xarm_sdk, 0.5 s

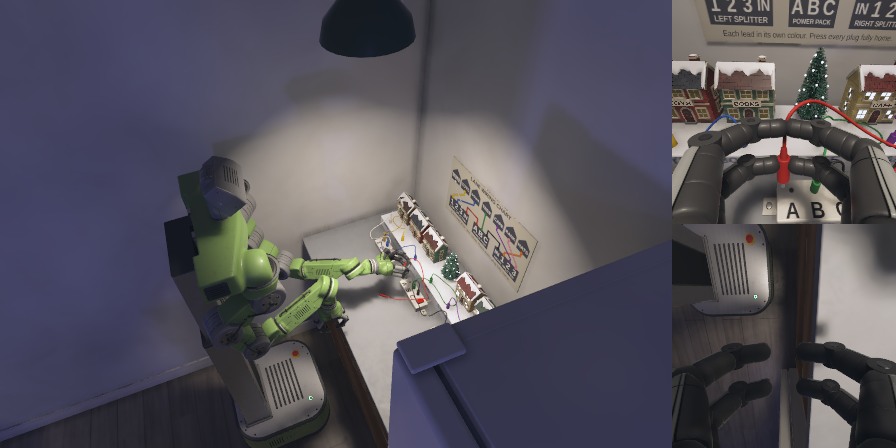R 292 -158 49, 0 0 -100, 100 0 0, 20, tips 19 -18 131, 18 18 131, -18 19 131, -18 -19 131. L 670 -64 151, 96 -4 -27, -4 -100 0, 0, tips 18 7 131, 18 -5 131, -18 -11 129, -18 11 129. Base. Camera 77 -1041 1532, 21 67 -71, 93 -36 -7
right.set_servo_cartesian([292.0, -157.7, 48.6, 179.9, 0.1, 89.8])
right.set_gripper_position(137)
right.move_thumb(18.8, -18.2, 130.8)
right.move_index(18.4, 18.2, 130.8)
right.move_middle(-18.4, 18.6, 130.9)
right.move_ring(-18.4, -18.9, 130.6)
left.set_servo_cartesian([670.0, -63.9, 150.8, 179.2, -74.1, -1.5])
left.set_gripper_position(0)
left.move_thumb(18.3, 6.7, 131.5)
left.move_index(18.4, -4.9, 130.6)
left.move_middle(-18.4, -10.6, 129.2)
left.move_ring(-18.4, 11.1, 129.2)
base.move(0.0, 0.0, 0.0)

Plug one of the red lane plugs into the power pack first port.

right.set_servo_cartesian([292.2, -157.5, 48.4, 179.9, 0.2, 89.8])
right.move_index(18.4, 18.1, 130.9)
right.move_middle(-18.4, 19.2, 131.0)
right.move_ring(-18.4, -18.7, 130.5)
left.set_servo_cartesian([679.9, -76.7, 135.5, 178.7, -82.8, -18.7])
left.move_thumb(18.7, -13.5, 113.6)
left.move_index(18.4, 22.7, 105.7)
left.move_middle(-18.4, 16.0, 107.9)
left.move_ring(-18.4, -15.5, 109.3)
base.move(-0.1, 0.0, 0.0)
